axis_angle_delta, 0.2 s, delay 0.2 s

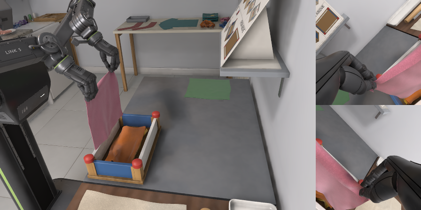R 456 -102 319, -1 1 -100, 99 11 -1, 0, tips 13 29 105, 18 40 105, 5 41 105, -10 39 102, -24 40 92. L 455 94 330, 0 0 -100, -100 5 0, 0, tips 12 -33 105, 19 -41 105, 2 -42 105, -10 -38 102, -24 -40 92. Base. Camera 870 -754 713, -23 82 -52, 97 23 -7

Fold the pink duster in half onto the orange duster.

right position: 0.0 0.3 0.0; rotation: -0.99 -0.01 0.10 0.2; thumb: 0.4 3.1 -1.5; index: -0.2 -1.7 -0.9; middle: -0.1 -0.9 -0.5; ring: 0.0 0.0 0.0; little: 0.0 0.1 0.0
left position: 0.0 0.4 0.0; rotation: -0.99 0.07 -0.16 0.2; thumb: 0.4 -3.1 -1.7; index: -0.4 1.7 -0.8; middle: 0.2 0.8 -0.4; ring: 0.0 -0.1 0.0; little: 0.0 -0.1 0.0
base: -0.1 -1.3 0.0
